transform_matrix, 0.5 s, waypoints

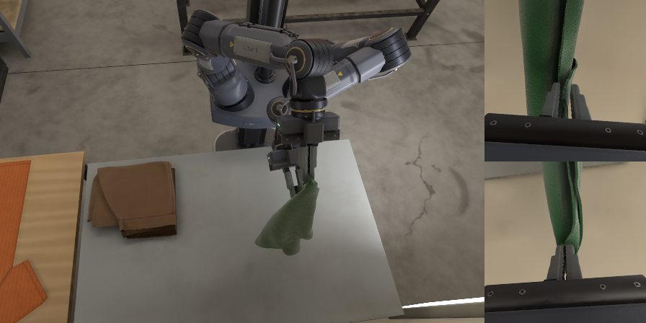R 608 -52 1407, 71 1 -70, -1 100 0, 3. L 578 -26 1212, 93 11 -34, -11 99 0, 15. Base. Camera 856 -237 1998, -44 9 -89, 11 99 4
right matrix: -0.705 -0.007 0.709 0.608 -0.004 1.000 0.006 -0.052 -0.709 0.001 -0.705 1.407; gripper: 0.003
left matrix: -0.339 -0.113 0.934 0.578 -0.036 0.994 0.107 -0.026 -0.940 0.003 -0.341 1.212; gripper: 0.015
base: 0.000 0.000 0.000

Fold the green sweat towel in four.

right matrix: -0.704 -0.006 0.710 0.608 -0.002 1.000 0.006 -0.052 -0.710 0.003 -0.704 1.408; gripper: 0.001
left matrix: -0.344 -0.105 0.933 0.578 -0.037 0.994 0.099 -0.026 -0.938 -0.001 -0.346 1.211; gripper: 0.008
